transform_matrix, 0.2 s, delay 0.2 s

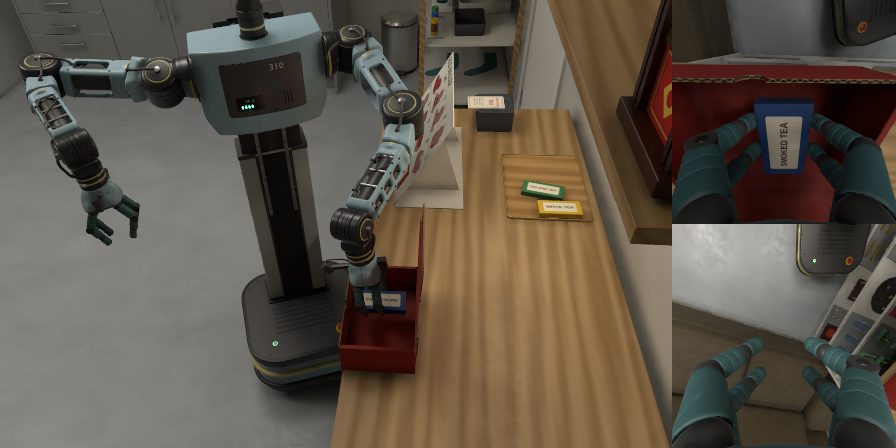R 332 -394 203, 9 9 -99, 0 100 9, 41, tips 18 -28 131, 19 29 131, -19 29 131, -19 -28 131. L 582 133 69, 5 16 -99, -94 35 1, 50, tips 19 33 131, 19 -33 131, -19 -33 131, -19 33 131. Base. Camera 1394 -68 1033, -74 12 -66, 23 97 -8
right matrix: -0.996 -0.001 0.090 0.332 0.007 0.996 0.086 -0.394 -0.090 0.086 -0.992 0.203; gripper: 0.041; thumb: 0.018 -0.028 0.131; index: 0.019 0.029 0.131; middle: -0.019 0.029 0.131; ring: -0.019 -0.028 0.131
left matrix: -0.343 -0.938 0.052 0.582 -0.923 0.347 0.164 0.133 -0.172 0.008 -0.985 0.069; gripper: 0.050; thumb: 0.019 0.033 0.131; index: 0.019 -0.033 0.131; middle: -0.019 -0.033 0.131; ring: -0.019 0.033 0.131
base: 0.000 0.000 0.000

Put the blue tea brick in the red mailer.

right matrix: -0.996 -0.001 0.090 0.332 0.007 0.996 0.085 -0.394 -0.090 0.085 -0.992 0.203; ring: -0.019 -0.029 0.131
left matrix: -0.344 -0.937 0.063 0.583 -0.922 0.349 0.165 0.134 -0.176 -0.002 -0.984 0.023; gripper: 0.036; thumb: 0.019 0.026 0.130; index: 0.019 -0.022 0.128; middle: -0.019 -0.020 0.129; ring: -0.019 0.020 0.129
